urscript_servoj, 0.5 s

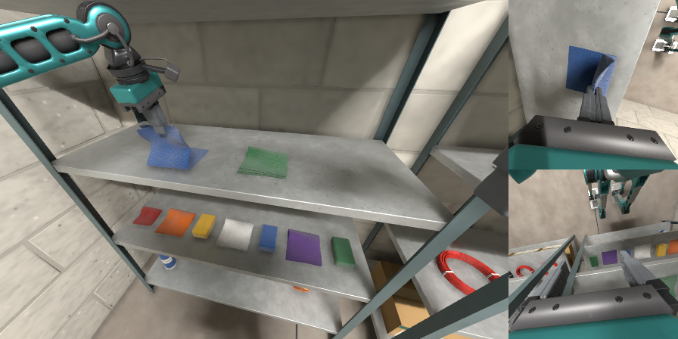R joints 134 55 -84 122 136 -109 77, 260 -200 1145, 0 0 -100, 0 100 0, 94. L joints 117 61 -96 92 -84 94 -59, 497 349 1070, 26 0 -97, -97 0 -26, 3. Torso joints 141. Camera 126 19 1233, 81 17 -57, 21 -98 0
servoj([2.3468, 0.9592, -1.4709, 2.1359, 2.3780, -1.9031, 1.3432]) # right
rq_move(0) # right
servoj([2.0406, 1.0701, -1.6783, 1.6081, -1.4658, 1.6418, -1.0382]) # left
rq_move(247) # left
set_torso([0.141])

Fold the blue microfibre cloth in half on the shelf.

servoj([2.3466, 0.9586, -1.4711, 2.1341, 2.3782, -1.9039, 1.3425]) # right
servoj([1.9510, 0.8240, -1.7484, 1.2144, -1.4132, 1.6550, -1.2006]) # left
rq_move(255) # left
